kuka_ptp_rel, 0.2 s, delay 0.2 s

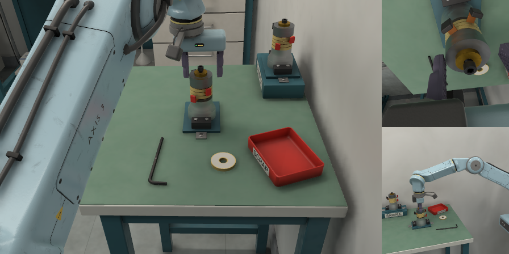R joints 16 57 10 54 -33 84 -32, 721 -139 123, -1 0 -100, 1 -100 0, 60. Torso joints 536. Camera 7 -191 504, 80 6 -60, 5 -100 -4

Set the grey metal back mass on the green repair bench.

PTP_REL {A1 0.11, A2 0.08, A3 -0.02, A4 -0.17, A5 -0.02, A6 0.09, A7 -0.19}
